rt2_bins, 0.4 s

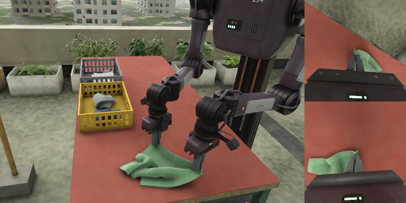R 468 -92 837, 0 3 -100, -100 7 0, 4. L 491 112 877, 1 -4 -100, 100 -8 1, 4. Base. Camera 1001 380 1391, -64 -61 -47, -71 71 5

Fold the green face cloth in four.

0 133 126 168 128 121 129 255 130 128 153 127 119 134 255 128 128 128
